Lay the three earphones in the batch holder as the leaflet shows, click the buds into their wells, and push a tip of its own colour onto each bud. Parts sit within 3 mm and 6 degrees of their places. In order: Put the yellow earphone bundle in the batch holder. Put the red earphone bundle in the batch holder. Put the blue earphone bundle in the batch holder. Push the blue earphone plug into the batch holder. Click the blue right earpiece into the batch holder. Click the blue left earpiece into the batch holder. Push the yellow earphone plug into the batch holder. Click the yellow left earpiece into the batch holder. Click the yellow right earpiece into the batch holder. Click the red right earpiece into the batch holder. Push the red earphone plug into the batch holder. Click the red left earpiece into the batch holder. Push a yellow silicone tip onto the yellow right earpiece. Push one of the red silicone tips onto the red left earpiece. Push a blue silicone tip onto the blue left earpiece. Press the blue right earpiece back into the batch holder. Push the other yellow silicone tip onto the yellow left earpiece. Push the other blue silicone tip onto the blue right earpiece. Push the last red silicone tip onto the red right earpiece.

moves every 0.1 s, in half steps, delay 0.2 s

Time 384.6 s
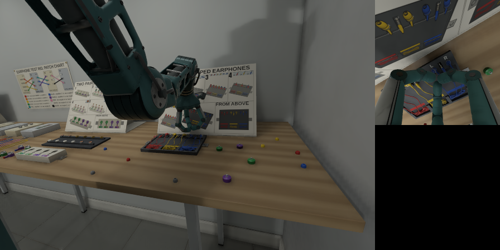C517 R497553404505600499520498402008t500487636i509505635m488507636e475507326

hold
Rt500499501
R502500500
Ri500500501
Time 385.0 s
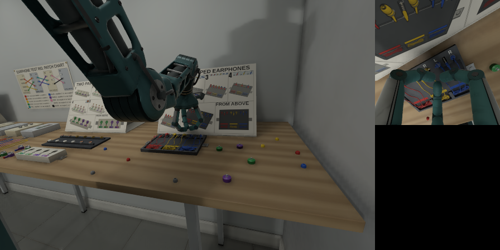C517 R494553403500600500521500402011t500486636i512507636m488507636e476507325

hold
hold
hold
hold
